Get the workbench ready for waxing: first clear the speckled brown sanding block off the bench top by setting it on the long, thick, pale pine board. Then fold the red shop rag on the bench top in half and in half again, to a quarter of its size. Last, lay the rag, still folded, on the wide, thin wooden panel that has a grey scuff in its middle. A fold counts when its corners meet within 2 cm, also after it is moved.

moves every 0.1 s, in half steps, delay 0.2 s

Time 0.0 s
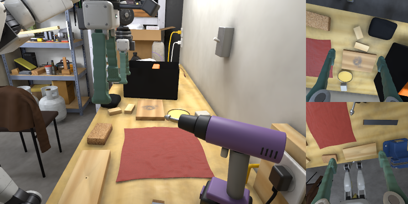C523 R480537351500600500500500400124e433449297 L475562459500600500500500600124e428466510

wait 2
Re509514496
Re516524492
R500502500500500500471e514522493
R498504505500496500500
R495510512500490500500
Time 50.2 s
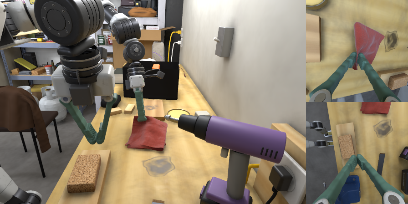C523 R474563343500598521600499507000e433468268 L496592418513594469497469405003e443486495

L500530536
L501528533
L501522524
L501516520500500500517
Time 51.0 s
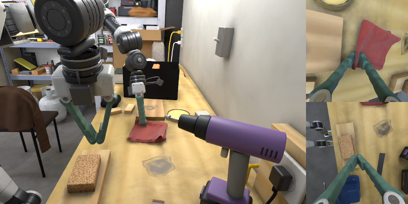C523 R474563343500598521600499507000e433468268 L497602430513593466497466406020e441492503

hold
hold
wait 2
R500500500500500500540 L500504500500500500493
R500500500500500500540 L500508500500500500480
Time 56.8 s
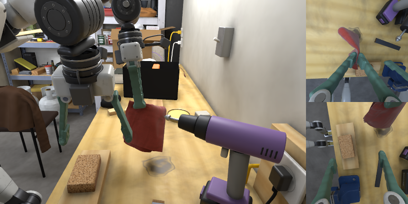C523 R474563343500598521600499507124e433468268 L496558376514597479498479402003e444465452

hold
hold
hold
hold
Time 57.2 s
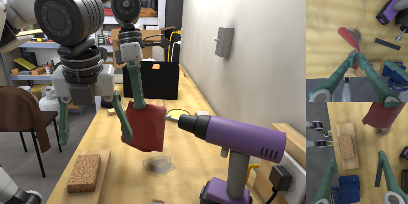C523 R474563343500598521600499507124e433468268 L496558376514597479498479402003e444465452

hold
hold
hold
hold
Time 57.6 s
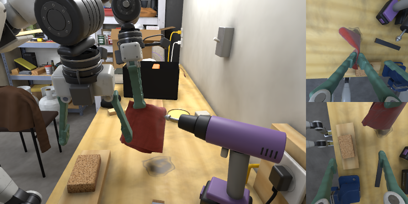C523 R474563343500598521600499507124e433468268 L496558376514597479498479402003e444465452

hold
hold
hold
hold
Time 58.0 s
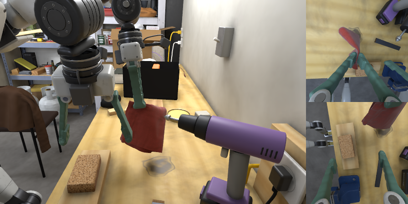C523 R474563343500598521600499507124e433468268 L496558376514597479498479402003e444465452

hold
L498502501
L500512504
L501524511
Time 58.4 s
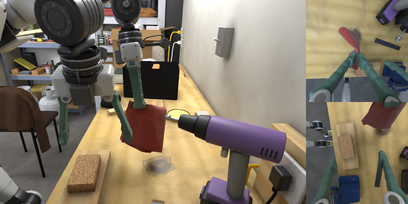C523 R474563343500598521600499507124e433468268 L496558376514597479498479402003e444465452

L501534524
L500540536
L500534549
L499528558e501504548
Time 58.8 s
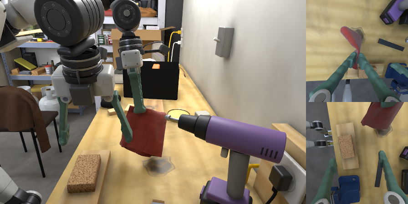C523 R474563343500598521600499507124e433468268 L496565381514597479498479402003e445469457

L501526562
L501526562
L499530558498500501500
L501534557496500500500
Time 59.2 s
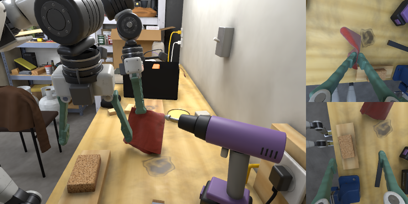C523 R474563343500598521600499507124e433468268 L496571394514597479498479402003e446471468

L500538555494500501500
L500540554494500501500
L500538549494500501500
L500540547493502499500
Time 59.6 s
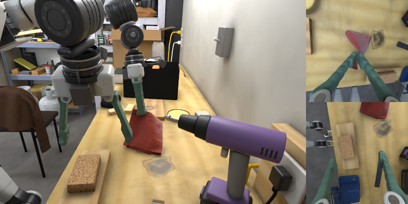C523 R474563343500598521600499507124e433468268 L496580406513596475498475403003e445476482

L500538545493502499500e491520545
L500538540e493520539
L501536538496500500500e493528537
L501538538496500500500e493528535
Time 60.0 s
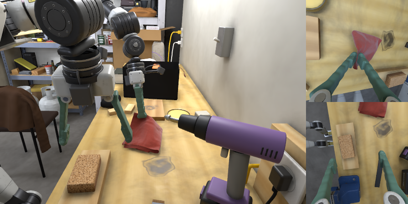C523 R474563343500598521600499507124e433468268 L496588416514595470497471404003e444482492

L501538538496500500500e493524535
L501538538496500500500e492528533
L501530533496500500500e493524530
L500530531e492516520
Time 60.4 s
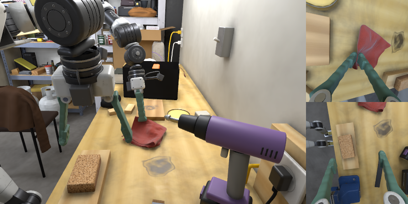C523 R474563343500598521600499507124e433468268 L496597424513593467497467406003e442488500

L501526524
L500518518500500500517
L500506509
L502496504
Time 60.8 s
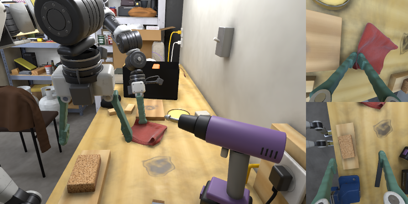C523 R474563343500598521600499507124e433468268 L496602430513593466497466406004e441491503

hold
L500498500
hold
hold
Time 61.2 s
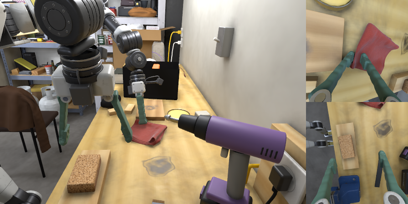C523 R474563343500598521600499507124e433468268 L496602430513593466497466406020e441491503

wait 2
R503508510504500500476
R505516524511500499500
R511530546520500499500
R518540565527500500500
R522550576531500500500e521566497
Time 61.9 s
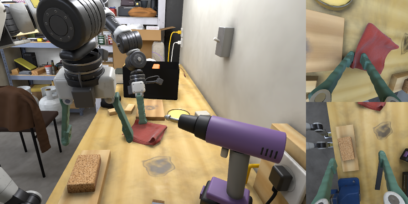C523 R475565347500597526600498507116e435473267 L496602430513593466497466406020e441491503

R523552584536500500500e521574492
R522554587538502499500e520586495
R522552585538502499500e518586500
R518554582538500499500e512588503
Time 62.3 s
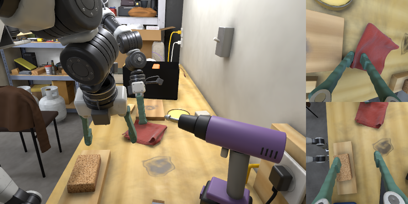C523 R480576364499588548600497507100e440489267 L496602430513593466497466406020e441491503

R515552580535500499500
R512550574532502498500
R508548567529502499500
R505534551522502500500
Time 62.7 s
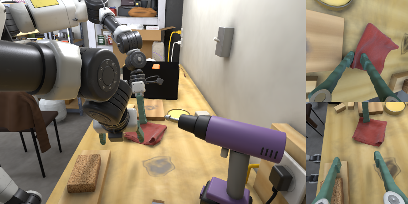C523 R483588382499572569600496506100e443508270 L497602430513593466497466406020e441491503

R502520532515500499500
R501508515
R500502504
hold
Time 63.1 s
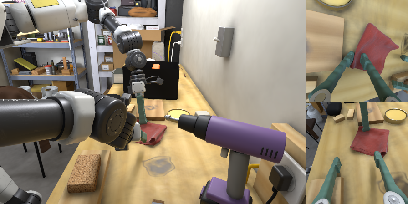C523 R484595391499562578600495505100e443518272 L496602430513593466497466406020e441491503

hold
L500504500500500500493
L500508500500500500480
L500506500
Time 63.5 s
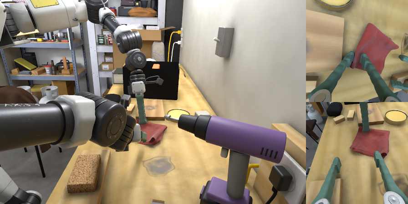C523 R484595392499562579600495505100e443518272 L496602430513593466497466406020e441491503

hold
hold
hold
hold
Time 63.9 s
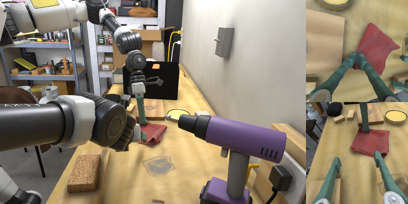C523 R484595392499562579600495505100e443518272 L496603430513593466497466406002e441491503

hold
L500500500500496500500
L502500499500492500500
L502500499500486500500
L503500501500480500500
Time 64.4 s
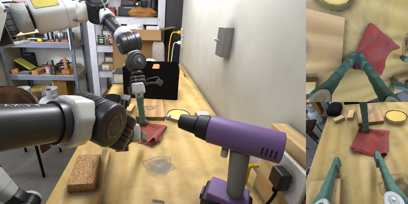C523 R484595392499562579600495505100e443518272 L497603430514593466499466406002e441492503

L503500501503476501500
L503500501503476501500
L503500501500476500500
L503500501500476500500
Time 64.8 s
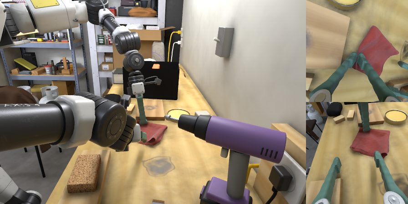C523 R484595392499562579600495505100e443518272 L497603430518594470513467407002e441492504

L503502501500474500500
L503500501500474500500
L502500499499476498500
L502500499499480498500e501498497
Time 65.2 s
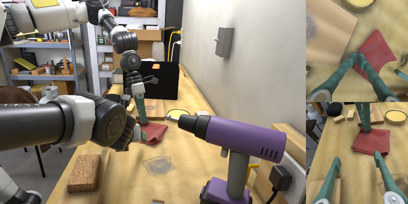C523 R484595392499562579600495505100e443518272 L498603431524593474531467411002e441493504

L503500501499484498500
L503498501500490500500
hold
L502500499500498500500
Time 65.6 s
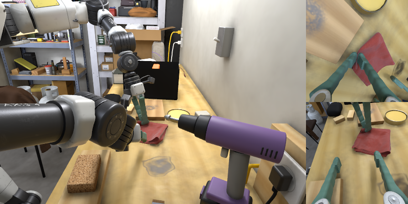C523 R484595392499562579600495505100e443518272 L498602431528593477543466416002e441493503

hold
hold
R501500502497502499460
R501500506492502502460
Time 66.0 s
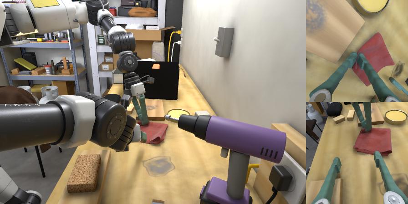C523 R484595392499562579600495505100e443518272 L498602431529593477544466417002e441493503

R502498513484504503460
R502498517478506504460
R501498520471506505460e526450558
R501498520470508506460e528444571
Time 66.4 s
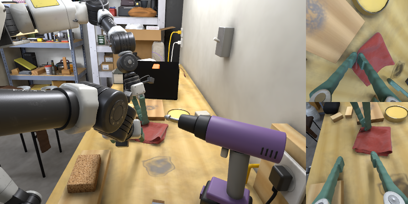C523 R485594394500570572600497502067e446513278 L498602430529593477544466417002e441493503

R503496521467510505460e523448578
R503496521467510505462e520454586
R502496521469510504500e514454589
R502498521468510502500
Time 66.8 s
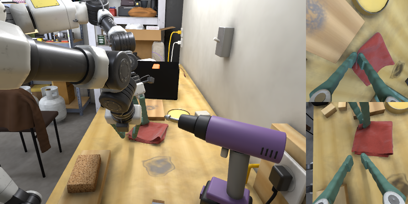C523 R485594399501585553600501495009e451502295 L498602430529593477544466417002e441493503

R503496521468510502500
R501498520468512502500
R503504519471510501500
R504516518478508500500
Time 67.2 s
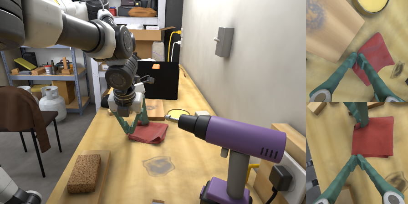C523 R486593403503595531599502487000e452494316 L498603431529593477544466417002e441493503

R508526512487504500500
R510532506
R510532502e502534508
R508526498e503532501
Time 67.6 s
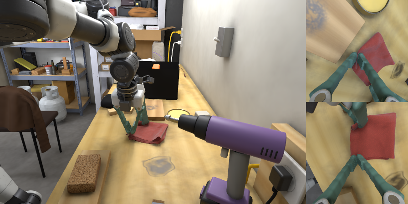C523 R487598406503598520599500483000e451496329 L498602431529593477544466417002e441493503

R508520498e502526499
R509516500e501522502
R506512499e501520502 L498502501
R504500500e500508500
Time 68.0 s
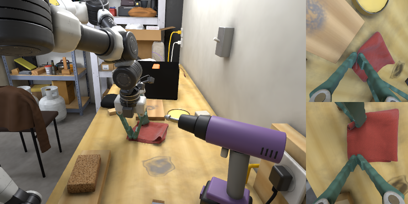C523 R489603406503598521599500483000e452502330 L498603431529593477544466417002e441493503

R502492499e500500496
R503478496
R500458491504500498500
R498446487509498500540
